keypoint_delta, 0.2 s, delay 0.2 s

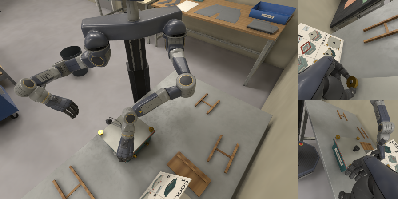R -469 674 501, -1 100 0, 100 1 -5, 40, tips 15 19 124, 21 74 126, 4 74 125, -13 75 122, -28 76 109. L -165 792 295, 0 100 -1, 25 1 97, 9, tips 15 -30 124, 15 -65 125, 7 -45 63, -10 -42 56, -22 -41 51. Base. Camera 916, -4 76 65, 100 5 0

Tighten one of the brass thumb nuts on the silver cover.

R500500500495500500504500500t500500500i500499500m500500500r500500500l500500500 L495500502498499491500499509t503470488i506531486m500500500r500501501l501501501 B500500500
